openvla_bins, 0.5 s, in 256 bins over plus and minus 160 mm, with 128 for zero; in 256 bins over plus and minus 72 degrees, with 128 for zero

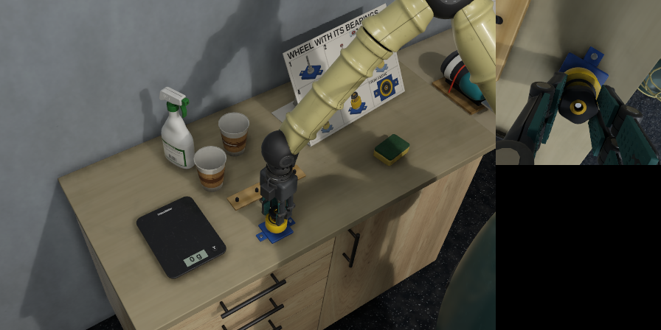R 75 118 1459, 1 67 75, 70 53 -48, 37. Base. Camera 1252, 0 -67 -75

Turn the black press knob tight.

128 128 128 128 129 130 134 128 128 128
